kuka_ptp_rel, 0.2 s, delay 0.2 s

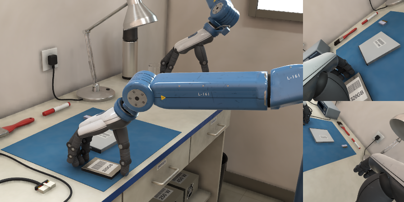R joints 28 67 -96 135 -13 -79 111, 360 -301 140, 0 0 -100, 96 -29 0, 136, tips 21 -15 175, 30 149 177, 5 149 178, -18 150 173, -40 147 146. L joints 21 17 -39 75 35 -45 -13, 722 72 20, 1 0 -100, -77 64 -1, 114, tips 21 1 177, 30 -134 178, 6 -134 178, -18 -135 173, -39 -136 152. Torso joints 620. Camera 830 1014 562, -23 -91 -35, -97 24 3

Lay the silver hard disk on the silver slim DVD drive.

L: PTP_REL {A1 -0.09, A2 0.11, A3 0.05, A4 0.56, A5 -0.19, A6 -0.36, A7 0.30}
L: GRIP(105.0)
L: SET_thumb({thumb_x 0.1, thumb_y -4.4, thumb_z -0.1})
L: SET_index({index_x -0.5, index_y 5.5, index_z 0.0})
L: SET_middle({middle_x 0.1, middle_y 6.1, middle_z -0.1})
L: SET_ring({ring_x 0.0, ring_y 5.8, ring_z 0.0})
L: SET_little({little_x 0.3, little_y 2.5, little_z 1.0})
